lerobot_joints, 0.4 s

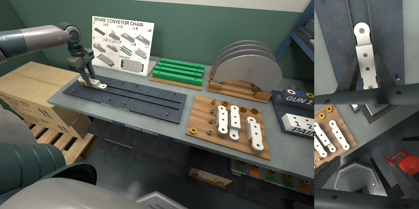R joints 129 54 -90 125 -58 106 -73, 419 -281 312, 7 -10 -99, -54 -84 4, 128. L joints 118 80 -123 92 -85 84 -73, 506 628 42, 0 0 -100, -99 -12 0, 36. Torso joints 549. Base. Head 26 48. Camera 125 35 513, 61 29 -74, 43 -90 0
{"right_j1.pos": 128.8, "right_j2.pos": 53.5, "right_j3.pos": -89.6, "right_j4.pos": 124.6, "right_j5.pos": -58.3, "right_j6.pos": 106.2, "right_j7.pos": -73.4, "right_grip.pos": 100, "left_j1.pos": 117.9, "left_j2.pos": 80.0, "left_j3.pos": -123.4, "left_j4.pos": 92.2, "left_j5.pos": -85.5, "left_j6.pos": 83.7, "left_j7.pos": -72.5, "left_grip.pos": 28, "t1.pos": 548.8, "forward.pos": 0.0, "left.pos": 0.0, "turn_left.pos": 0.0, "pan.pos": 25.7, "tilt.pos": 47.6}

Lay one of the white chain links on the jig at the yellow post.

{"right_j1.pos": 128.8, "right_j2.pos": 53.5, "right_j3.pos": -89.6, "right_j4.pos": 124.6, "right_j5.pos": -58.3, "right_j6.pos": 106.2, "right_j7.pos": -73.4, "right_grip.pos": 100, "left_j1.pos": 118.0, "left_j2.pos": 80.0, "left_j3.pos": -123.3, "left_j4.pos": 92.1, "left_j5.pos": -85.3, "left_j6.pos": 84.0, "left_j7.pos": -72.6, "left_grip.pos": 39, "t1.pos": 548.8, "forward.pos": 0.0, "left.pos": 0.0, "turn_left.pos": 0.0, "pan.pos": 25.7, "tilt.pos": 47.6}
